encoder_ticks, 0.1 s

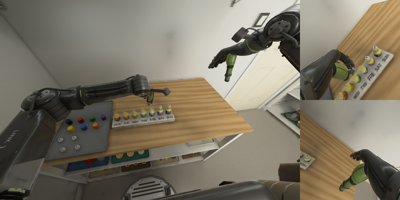R joints 100 75 -68 104 -98 87 -153, 469 -393 1120, 0 0 -100, 100 0 0, 96, tips 15 -12 123, 21 106 124, 4 106 125, -13 107 122, -28 104 102. L joints 86 12 -88 96 52 -76 67, 499 -73 933, -1 1 -100, -94 34 1, 6, tips 15 -36 124, 24 -56 126, 6 -57 125, -10 -41 63, -21 -40 57. Torso joints 389. Base. Camera 103 -15 1360, 69 -11 -71, -15 -99 0
3180,2907,1270,3228,937,3033,310,96,15,-12,123,21,106,124,4,106,125,-13,107,122,-28,104,102,3022,2189,1046,3142,2643,1186,2815,6,15,-36,124,24,-56,126,6,-57,125,-10,-41,63,-21,-40,57,389,0,0,2048

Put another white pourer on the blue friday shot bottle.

3183,2904,1271,3227,937,3037,311,96,15,-12,123,21,106,124,4,106,125,-13,107,122,-28,104,102,3009,2163,1030,3113,2623,1204,2824,0,16,-40,123,23,-53,125,6,-55,124,-10,-42,61,-21,-40,55,387,0,0,2048
